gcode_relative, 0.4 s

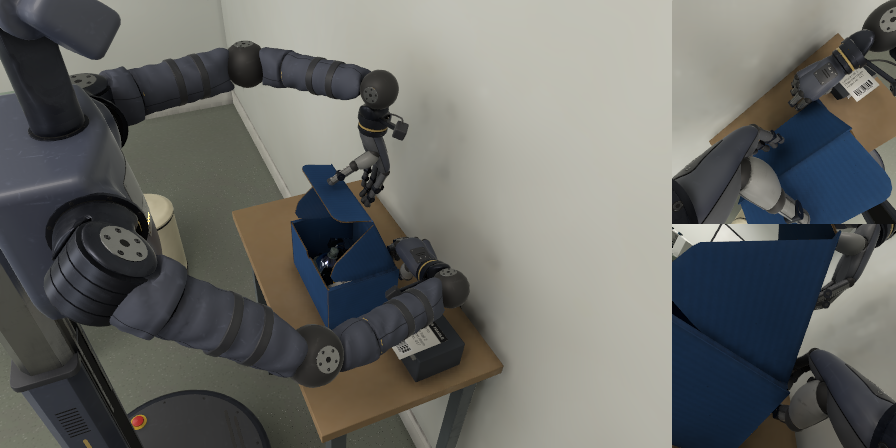R 610 -37 888, 3 50 -87, 5 87 50, 22, tips 15 28 124, 23 65 125, 7 65 125, -10 40 66, -22 39 59. L 529 47 1064, -69 0 -72, -72 0 69, 96, tips 15 10 124, 21 -104 125, 4 -104 126, -13 -105 122, -27 -102 104. Base. Camera 170 -749 1738, 28 70 -66, 93 -38 0

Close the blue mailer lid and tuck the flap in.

T1 G91 G1 X-3.3 Y0.1 Z0.5 A0.0 B0.0 C0.5 S22.4
T2 G91 G1 X-16.4 Y0.5 Z-14.4 A0.2 B-7.0 C0.1 S74.9
T2 M100 (thumb) 0.0 -13.8 0.7
T2 M100 (index) 0.0 12.6 0.6
T2 M100 (middle) 0.0 11.4 0.0
T2 M100 (ring) 0.0 12.1 0.0
T2 M100 (little) 0.1 11.1 5.2
